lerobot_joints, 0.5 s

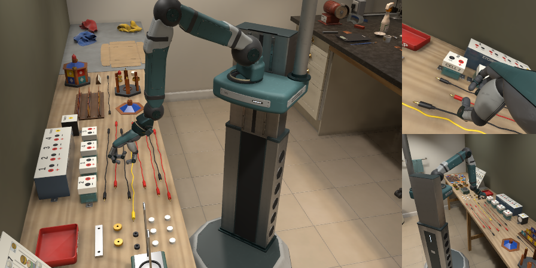R joints 35 55 120 -36 26, 485 -268 91, 24 15 -96, 56 -83 2, 9, tips 18 30 106, 18 65 108, 6 43 74. Torso joints 828. Base. Camera 1353 645 947, -72 -47 -50, -55 83 1
{"j1.pos": 35.5, "j2.pos": 55.1, "j3.pos": 120.1, "j4.pos": -36.1, "j5.pos": 25.8, "grip.pos": 10, "thumb_x.pos": 17.7, "thumb_y.pos": 29.5, "thumb_z.pos": 106.4, "index_x.pos": 17.5, "index_y.pos": 64.6, "index_z.pos": 107.7, "middle_x.pos": 6.3, "middle_y.pos": 43.4, "middle_z.pos": 73.9, "t1.pos": 828.4, "forward.pos": 0.0, "left.pos": 0.0, "turn_left.pos": 0.0}

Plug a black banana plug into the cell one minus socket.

{"j1.pos": 29.9, "j2.pos": 65.6, "j3.pos": 112.1, "j4.pos": -37.1, "j5.pos": 22.5, "grip.pos": 10, "thumb_x.pos": 17.4, "thumb_y.pos": 29.8, "thumb_z.pos": 106.0, "index_x.pos": 17.3, "index_y.pos": 64.7, "index_z.pos": 107.7, "middle_x.pos": 6.2, "middle_y.pos": 43.4, "middle_z.pos": 73.4, "t1.pos": 828.5, "forward.pos": -0.2, "left.pos": 0.0, "turn_left.pos": 0.0}
